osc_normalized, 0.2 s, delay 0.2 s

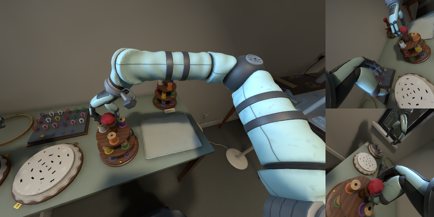R 487 44 221, 0 -1 -100, 24 97 -1, 40, tips 12 13 105, 20 65 106, 5 65 105. L 466 295 272, 0 -1 -100, -82 57 0, 39, tips 12 -13 104, 20 -65 105, 5 -65 105. Base. Head -20 31. Camera 212 -29 519, 64 -29 -71, -33 -94 9

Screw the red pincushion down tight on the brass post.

[0.001, 0.000, -0.001, -0.004, 0.005, -0.587, 0.37, 0.000, 0.000, 0.000, 0.000, 0.000, 0.000, 0.000, 0.000, 0.000, 0.000, 0.000, 0.000, 0.000, 0.000, 0.000, 0.02, 0.000, 0.000, 0.000, 0.000, 0.000, 0.000, 0.000, 0.000, 0.000, 0.000, 0.000, 0.000, 0.000, 0.000]
